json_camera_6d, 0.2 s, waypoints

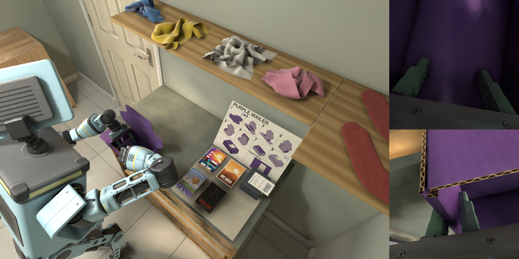R -262 168 1307, 32 20 93, -77 -52 38, 16. L -399 95 1395, 44 80 41, -65 60 -47, 72. Base. Camera 2015, 1 -62 -79
{"right": {"position": [-0.262, 0.168, 1.307], "rotation": [-0.553, 0.833, 0.011, -0.769, -0.516, 0.378], "gripper": 0.016}, "left": {"position": [-0.399, 0.095, 1.395], "rotation": [0.625, 0.063, -0.778, -0.648, 0.597, -0.473], "gripper": 0.072}, "base": [0.000, 0.000, 0.000]}

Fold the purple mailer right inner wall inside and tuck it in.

{"right": {"position": [-0.257, 0.168, 1.304], "rotation": [-0.544, 0.839, 0.003, -0.769, -0.501, 0.398], "gripper": 0.008}, "left": {"position": [-0.401, 0.100, 1.403], "rotation": [0.632, 0.069, -0.772, -0.649, 0.593, -0.477], "gripper": 0.072}, "base": [0.000, 0.000, 0.000]}
